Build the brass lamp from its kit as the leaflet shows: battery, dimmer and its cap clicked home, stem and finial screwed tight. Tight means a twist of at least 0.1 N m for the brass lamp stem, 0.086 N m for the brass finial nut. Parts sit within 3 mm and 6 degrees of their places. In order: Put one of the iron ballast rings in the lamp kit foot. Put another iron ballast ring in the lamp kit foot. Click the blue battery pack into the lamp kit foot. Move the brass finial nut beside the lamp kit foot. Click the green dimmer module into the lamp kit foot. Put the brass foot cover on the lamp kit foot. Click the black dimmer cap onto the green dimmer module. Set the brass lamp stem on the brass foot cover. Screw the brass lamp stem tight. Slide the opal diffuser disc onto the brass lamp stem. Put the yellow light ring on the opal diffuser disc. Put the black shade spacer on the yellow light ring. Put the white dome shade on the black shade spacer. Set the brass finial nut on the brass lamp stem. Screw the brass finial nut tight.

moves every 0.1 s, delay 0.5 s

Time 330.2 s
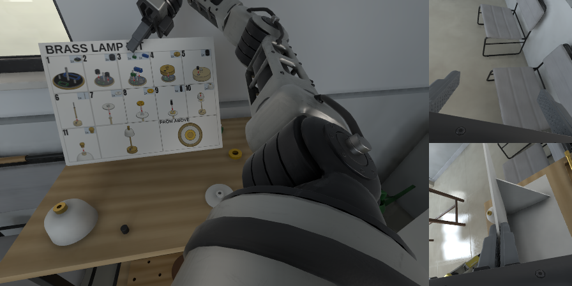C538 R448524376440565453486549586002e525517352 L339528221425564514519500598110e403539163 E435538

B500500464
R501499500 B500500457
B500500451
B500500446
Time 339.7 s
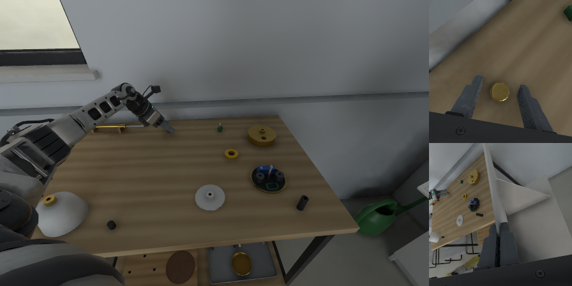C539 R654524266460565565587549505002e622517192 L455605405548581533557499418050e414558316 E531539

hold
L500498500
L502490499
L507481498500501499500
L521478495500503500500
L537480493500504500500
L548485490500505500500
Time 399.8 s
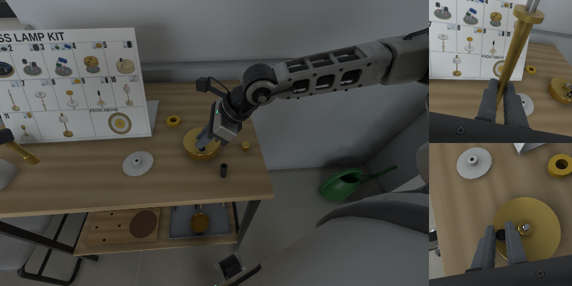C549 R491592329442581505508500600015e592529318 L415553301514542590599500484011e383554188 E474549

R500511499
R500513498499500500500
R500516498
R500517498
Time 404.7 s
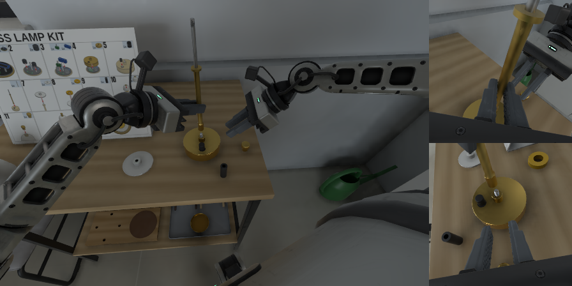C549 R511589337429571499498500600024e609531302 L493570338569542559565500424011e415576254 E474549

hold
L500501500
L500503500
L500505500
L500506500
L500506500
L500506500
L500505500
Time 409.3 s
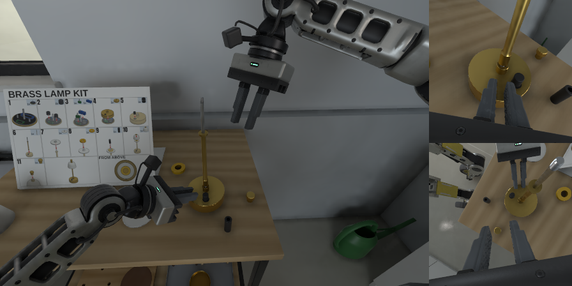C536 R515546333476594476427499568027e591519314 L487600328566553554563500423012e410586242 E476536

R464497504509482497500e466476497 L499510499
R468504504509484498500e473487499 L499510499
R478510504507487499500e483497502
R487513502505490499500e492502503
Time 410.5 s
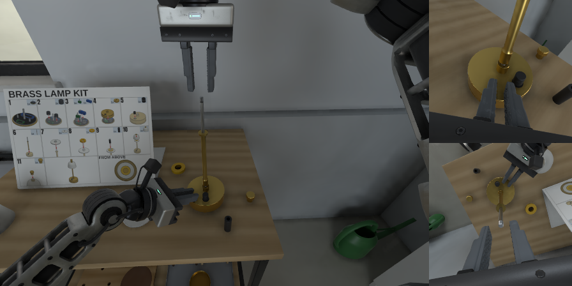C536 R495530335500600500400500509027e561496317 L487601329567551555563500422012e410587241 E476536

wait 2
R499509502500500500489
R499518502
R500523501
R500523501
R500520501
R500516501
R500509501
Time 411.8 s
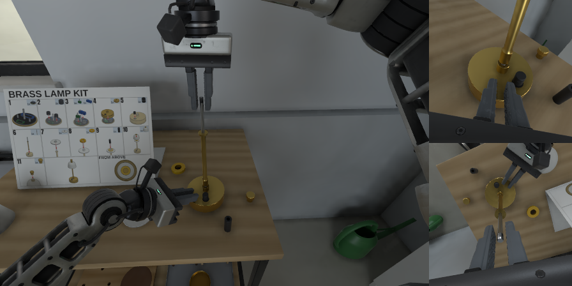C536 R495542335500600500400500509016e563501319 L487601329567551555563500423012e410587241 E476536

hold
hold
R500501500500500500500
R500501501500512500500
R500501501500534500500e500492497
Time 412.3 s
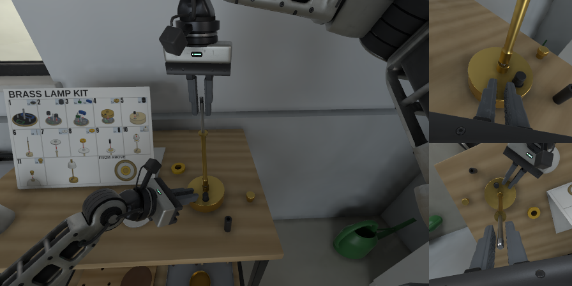C536 R495543335500600500400500509007e564502319 L487601329567551555563500423012e410587241 E476536

R499501501500550500500
R500501501500555500500
R500501501500556500500e500490494
R500501501500556500500
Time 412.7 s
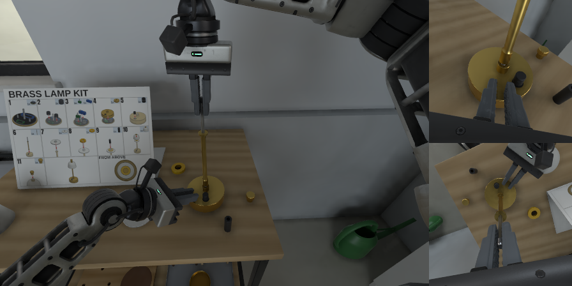C536 R495543335500600500401500511006e564502319 L487601329567551555563500423012e410587241 E476536

R500501501500556500500
R500501501500556500500
R500501500500556500500e498488493
R500501500500556500500
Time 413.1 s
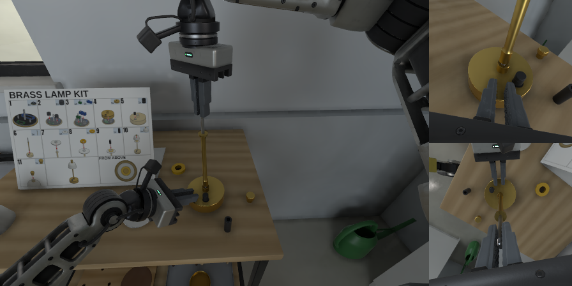C536 R495543335500600500440500580006e564498317 L487602329567551555563500422012e410587241 E476536

R500501501500556500500
R500501501500556500500e497488492
R500501500500556500500
R499501500500556500500
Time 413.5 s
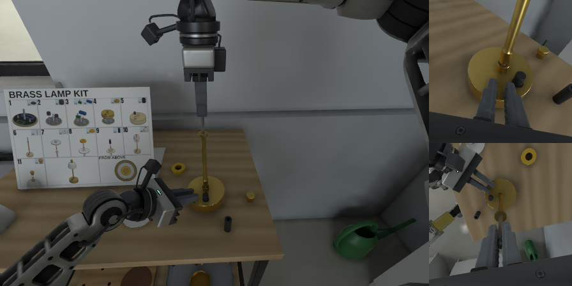C536 R495543335500600500507500600006e564495315 L487602329567551555563500422012e410587241 E476536

R500501501499556500500
R500501501499556500500
R500501500500556500500e497493495
R499501500500556500500e499499499
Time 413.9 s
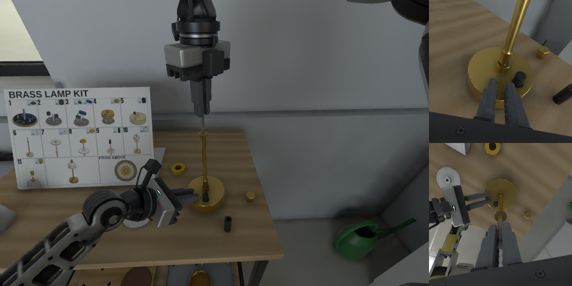C536 R495543335500600500578500563006e563490312 L487602329567551555563500422012e410587241 E476536

R499501500499556500500
R500501501499556500500e500501501
R499501500500556500500
R500501501500556500500
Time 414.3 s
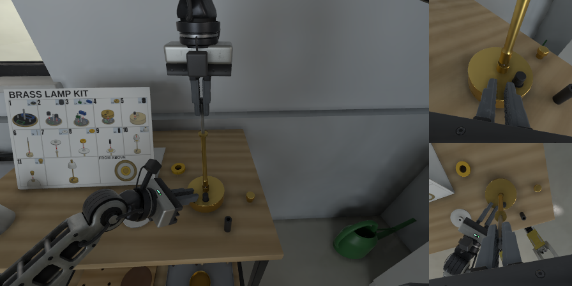C536 R495543335500600500599500486006e562485309 L487602329567551555563500422012e410587241 E476536

R499501500500544500500
R499501501500522500500
hold
R500501501
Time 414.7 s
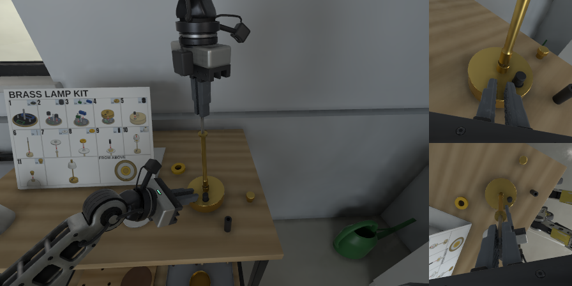C536 R495544335500600500557500418006e561485308 L487602329567551555563500422012e410587241 E476536

hold
R500501501500500500510
R499501501500500500507
hold
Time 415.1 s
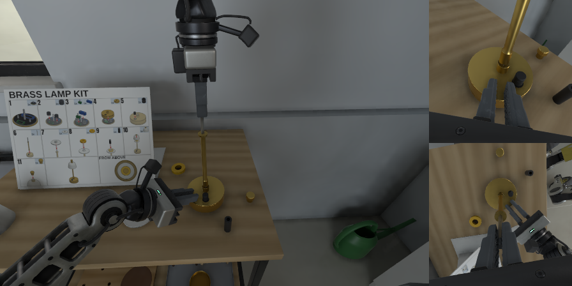C536 R495544335500600500511500401006e560482306 L487602329567551555563500423012e410587241 E476536

hold
R500500501500488500500
R500500501500467500500
R501501501500452500500
R500501501499447500500
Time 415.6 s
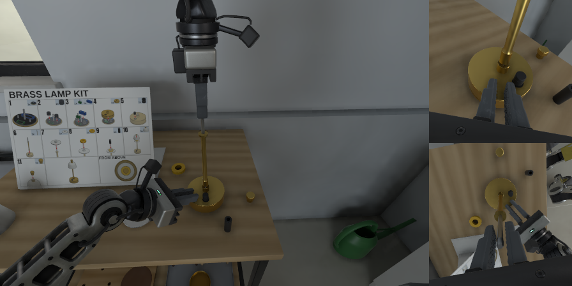C536 R495544335500600500511500401013e560482306 L487602329567551555563500423012e410587241 E476536

R500501501500446500500
R500501501500446500500
R500501500500446500500e502509506
R500500501500447500500
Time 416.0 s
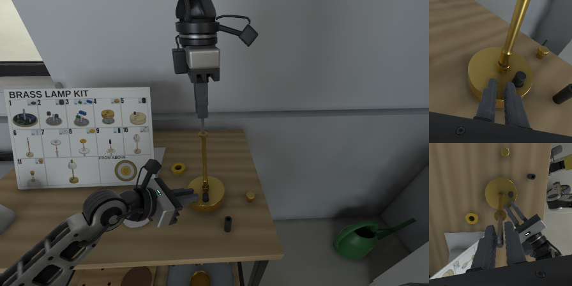C536 R494544335500600500532500405013e561483307 L487602329567551555563500423012e410587241 E476536

R500500501500447500500
R500501501500446500500
R500501501500446500500
R500500501500446500500
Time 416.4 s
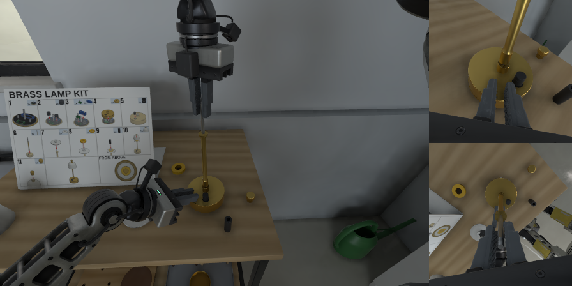C536 R495544335500600500589500455013e563489312 L487602329567551555563500423012e410587241 E476536

R499500501500446500500e500507504
R499501501500446500500
R500501501500446500500
R501501501500447500500
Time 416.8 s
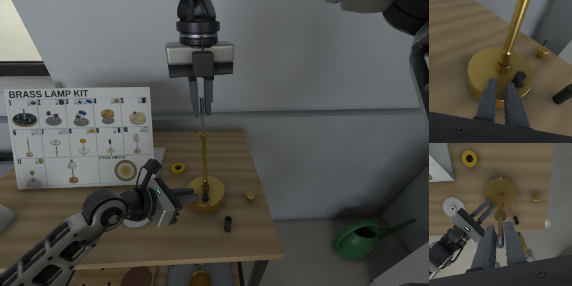C536 R495544335500600500591500541013e564495315 L487602329567551555563500423012e410587241 E476536

R500501501500447500500
R500501500500446500500e499505503
R499501501500446500500
R500500501500446500500
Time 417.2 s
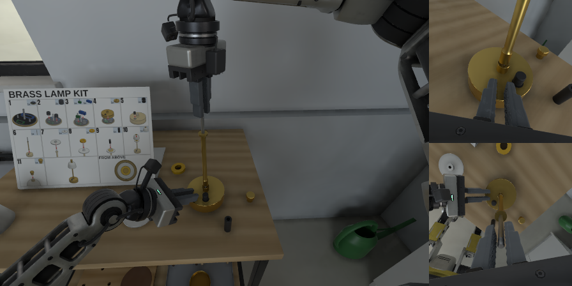C536 R495543335500600500535500594013e564498318 L487601329567551555563500423012e410587241 E476536

R500501501499446499500
R500501501500446500500
R499501500500446500500e499506503
R500500501500447500500
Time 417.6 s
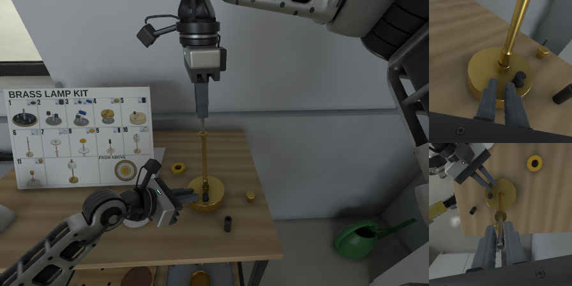C536 R495544335500600500458500591013e564502319 L487602329567551555563500423012e410587241 E476536

R500500501500446500500
R500501501500446500500
R500501501500446500500e498505502
R500501500500446499500
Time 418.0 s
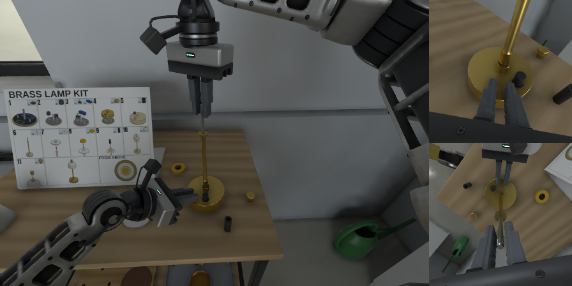C536 R495544335500600500410500543013e563505321 L487602329567551555563500423012e410587241 E476536

R500500500500458499500
R499500501500479500500
hold
R500501501
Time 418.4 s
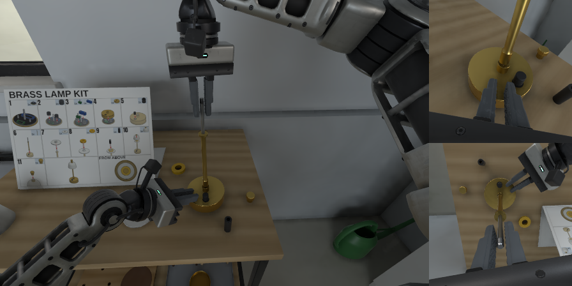C536 R495544335499600500409500458013e563509322 L487602329567551555563500423012e410587241 E476536

hold
R500501501500500500486
hold
hold
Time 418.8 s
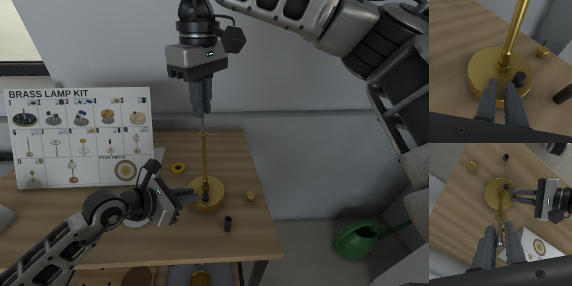C536 R495543335500600500439500421013e562510323 L487601329567551555563500423012e410587241 E476536

hold
R500501501500512500500
R500501501500533500500
R500501501500548500500e501492497
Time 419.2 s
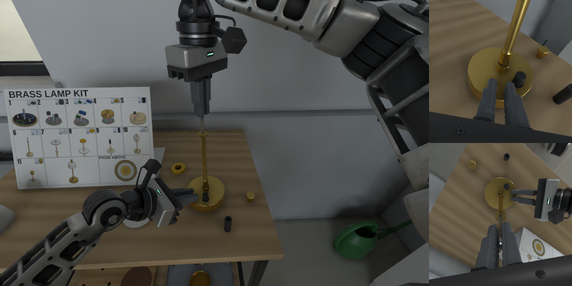C536 R495543335500600500439500420006e562510323 L487602329567551555563500423012e410587241 E476536

R500501500500552500500
R500501500500553500500
R500501501499553500500
R499501501499554500500e501492497
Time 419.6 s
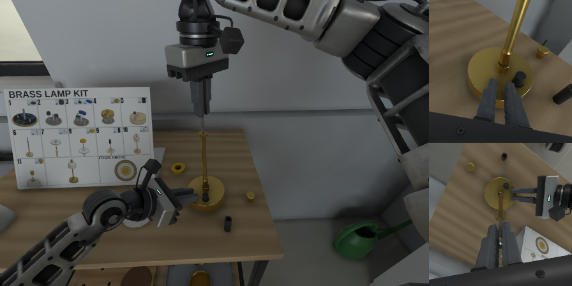C536 R495544335500600500424500435006e563509322 L487602329567551555563500423012e410587241 E476536

R499501500500554500500
R500501500500553500500
R500501501500553500500
R500501501500553500500e501491495
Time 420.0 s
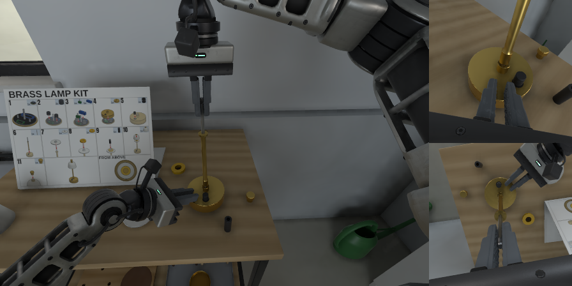C536 R495544335500600500400500497006e563507321 L487601329567551555563500423012e410587241 E476536

R499501501500554500500
R499501501500554500500
R500501501500553500500
R500501501500553500500e501490495
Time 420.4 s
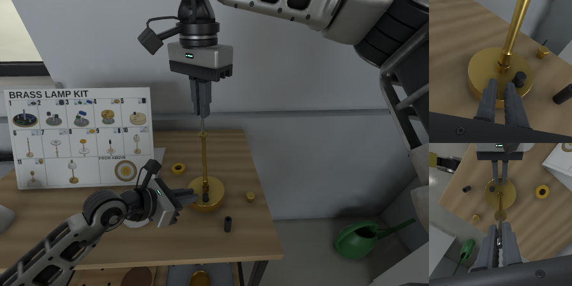C536 R495544335500600500434500575006e563504320 L487602329567551555563500423012e410587241 E476536

R500501500500553500500
R499501500500553500500
R499501501500554500500
R500501501500554500500e499489493
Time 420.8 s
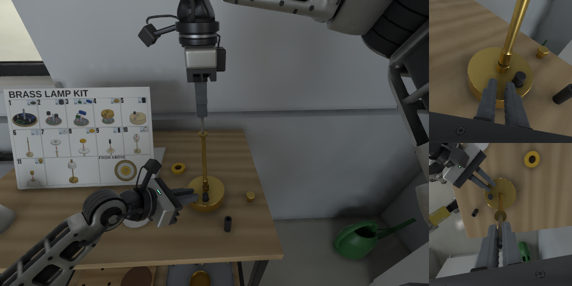C536 R495544335500600500497500600006e563500319 L487601329567551555563500423012e410587241 E476536

R500501501500553500500
R499501501500553500500
R499501501500553500500
R500501501500553500500e498488492
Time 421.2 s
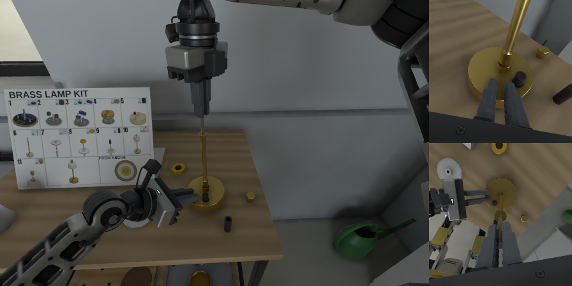C536 R495544335500600500575500566006e564496316 L487602329567551555563500423012e410587241 E476536

R500501501500554500500
R500501500500554500500
R500501501500553500500
R499501501500553500500
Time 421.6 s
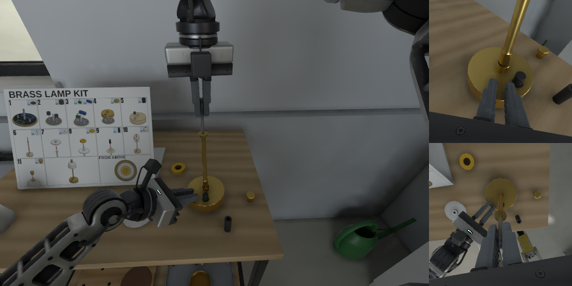C536 R495544335500600500600500495006e563492313 L487602329567551555563500422012e410587241 E476536

R499501501500553500500e494487490
R500501501500542500500
R500501501500521500500
hold
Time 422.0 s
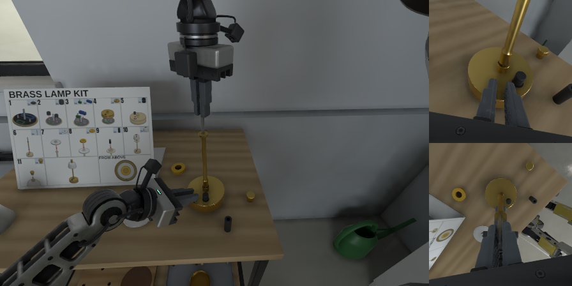C536 R495544335500600500574500432006e562488311 L487602329567551555563500422012e410587241 E476536

hold
R500501501500500500510
R500501501500500500507
hold
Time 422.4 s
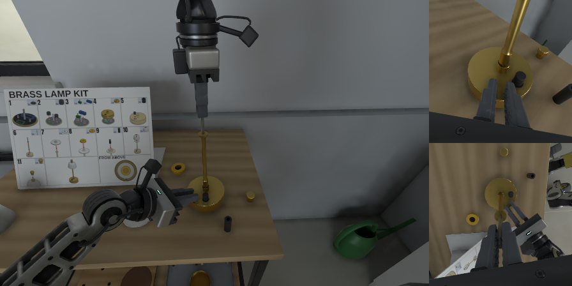C536 R495544335500600500517500401006e561483307 L487602329567551555563500422012e410587241 E476536

hold
R500500500500496500500
R500500500500478500500
R500501501500459500500
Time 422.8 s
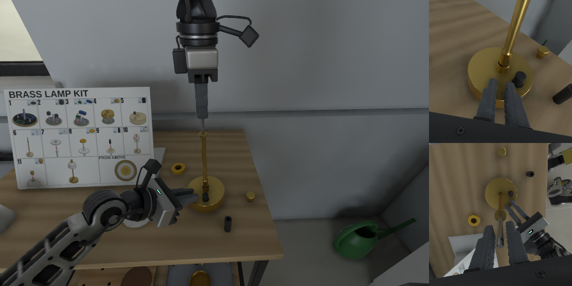C536 R495544335500600500515500401016e561483307 L487602329567551555563500423012e410587241 E476536

R500501501500449500500
R499501501500447500500
R499501501500446500500
R500501501500446499500e501509507
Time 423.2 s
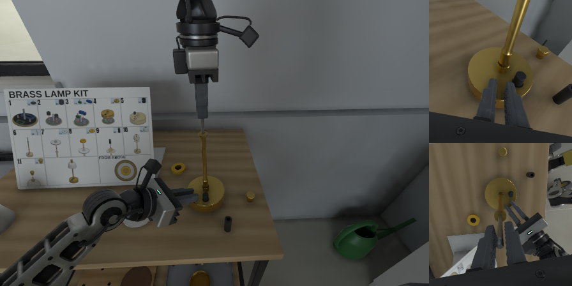C536 R495544335500600500528500404013e561484308 L487602329567551555563500422012e410587241 E476536

R500500501500447500500
R500500501500447500500
R500501501500447500500
R500501501500447500500e501509505
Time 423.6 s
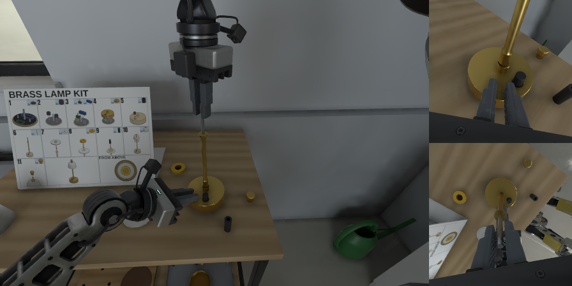C536 R495544335500600500581500442013e563488311 L487602329567551555563500423012e410587241 E476536

R500501501500446500500
R500500501500446500500
R500501501499447500500
R499501501500447500500e500507504
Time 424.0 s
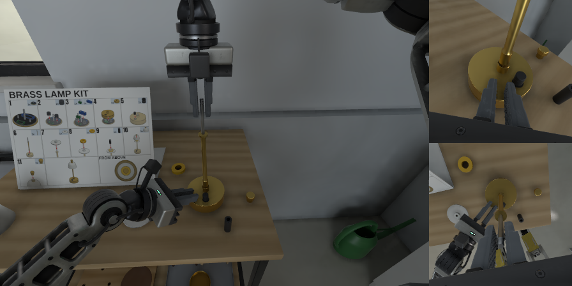C536 R495544335500600500597500526013e564494315 L487602329567551555563500423012e410587241 E476536

R500501501500446500500
R500500500500446500500
R500500501500447500500
R500501501500447500500
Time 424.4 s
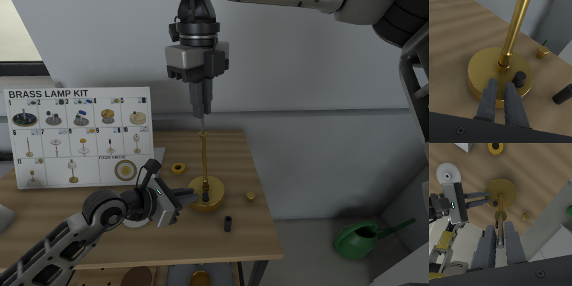C536 R495544335500600500550500586013e564498317 L487601329567551555563500423012e410587241 E476536

R500501501500447500500e499506503
R500501501500446500500
R499500501500446500500
R499501500500447500500
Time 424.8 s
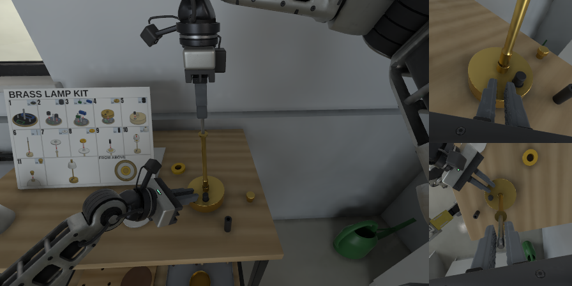C536 R495544335500600500484500599013e564500318 L487601329567551555563500423012e410587241 E476536

R500501500500447500500e498505503
R500501501500446500500
R500500501500446499500
R500501501500447499500
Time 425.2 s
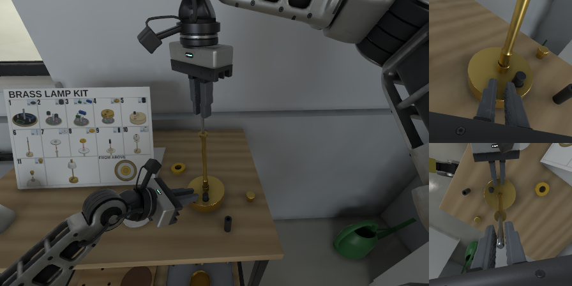C536 R495544335500600500414500550013e564505321 L487601329567551555563500423012e410587241 E476536

R500500501500447500500
R500501501500450500500e499503501
R500501501500468500500
hold
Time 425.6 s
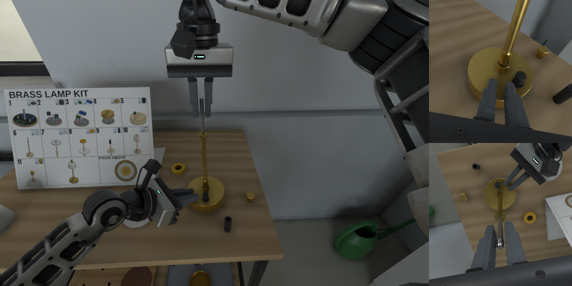C536 R495544335500600500401500484013e563507322 L487602329567551555563500423012e410587241 E476536

hold
hold
R500500501500500500486
hold
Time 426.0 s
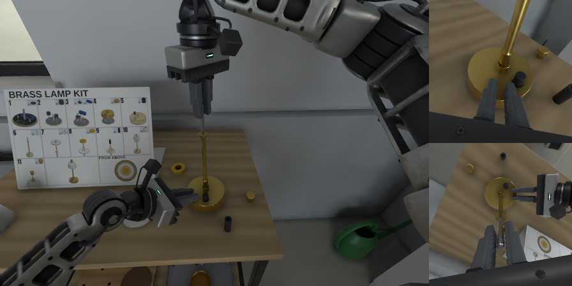C536 R495544335500600500439500421013e563510323 L487601329567551555563500423012e410587241 E476536

hold
hold
R499500501500512500500
R499500501500532500500
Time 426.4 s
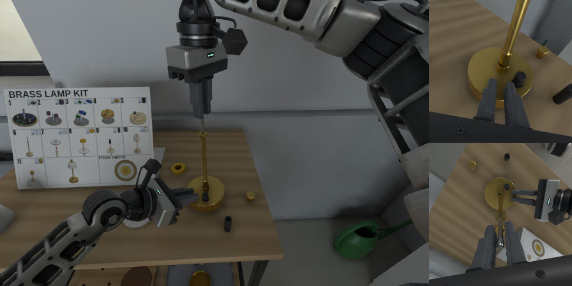C536 R495544335500600500440500420006e563510323 L487601329567551555563500423012e410587241 E476536

R500500500500547500500
R500500500500553500500
R500500501500554500500e501492497
R499500501499554500500
R500501501500553500500
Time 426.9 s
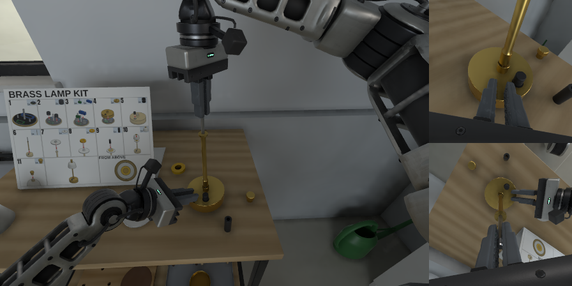C536 R495544335500600500431500428006e563509322 L487601329567551555563500423012e410587241 E476536

R500501500500553500500e501491496
R500501501500554500500
R499501501500554500500
R500501501500553500500
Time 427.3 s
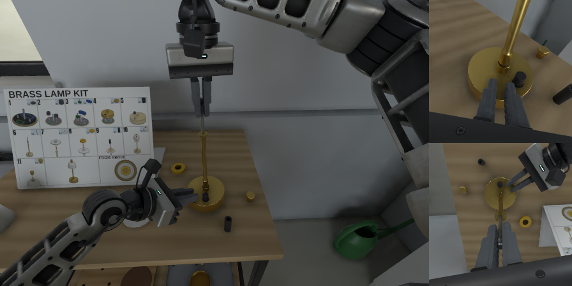C536 R495544335500600500401500487006e563507322 L487602329567551555563500423012e410587241 E476536

R500501501500553500500
R500501501500553500500e501490495
R500501501500554500500
R500501500500554500500
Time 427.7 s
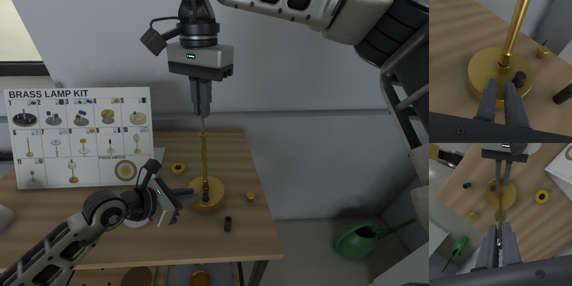C536 R495544335500600500420500560006e563504320 L487602329567551555563500422012e410587241 E476536

R500501501500553500500
R499501501500553500500e500490494
R499501501500554500500
R500501500500554500500
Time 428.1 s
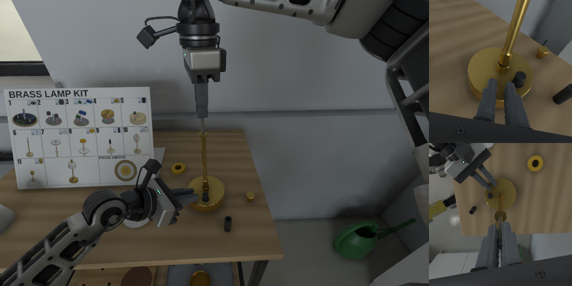C536 R495544335500600500496500600006e564500318 L487602329567551555563500422012e410587241 E476536

R500501501500553500500
R500501501500553500500e499488493
R499501501500553500500
R500501500500554500500
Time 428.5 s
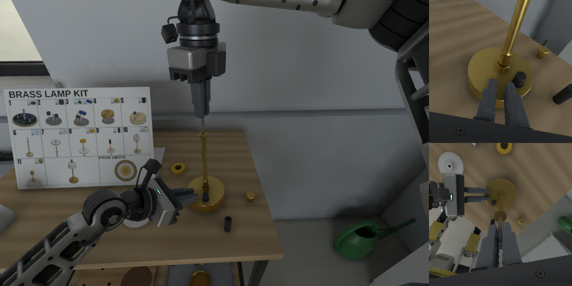C536 R495544335500600500560500580006e564497317 L487602329567551555563500422012e410587241 E476536

R500501500500554500500
R499501500500553500500
R499501501500553500500e496487491
R500501501500553500500
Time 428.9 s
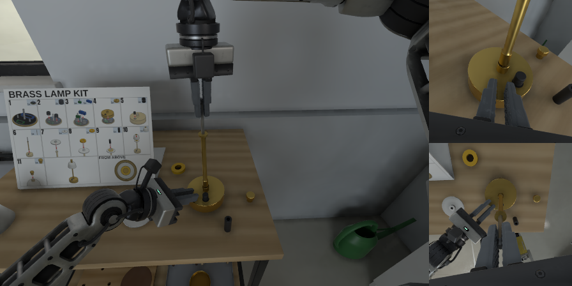C536 R495544335500600500600500505006e563492313 L487602329567551555563500423012e410587241 E476536

R500501501500553500500
R500501500500542500500
R499501500500521500500
hold
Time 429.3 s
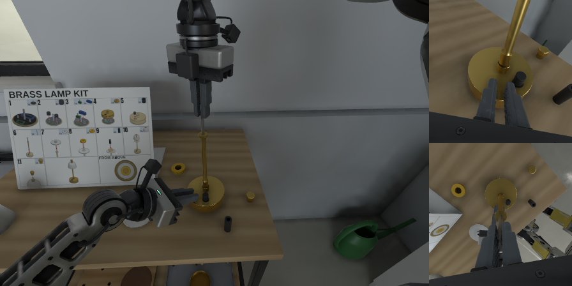C536 R495544335500600500580500440006e563489311 L487602329567551555563500422012e410587241 E476536

R500501501
R500501501499500500500
hold
hold
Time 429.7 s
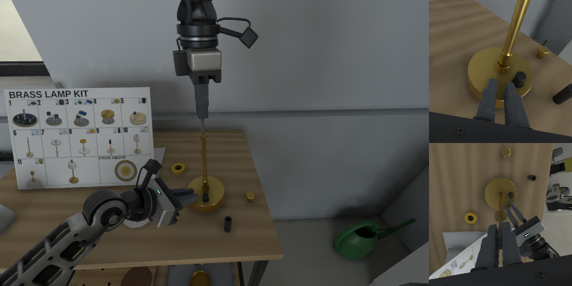C536 R495544335500600500521500402006e561484308 L487602329567551555563500422012e410587241 E476536

R500501501500500500510
R500501501500500500507
hold
hold
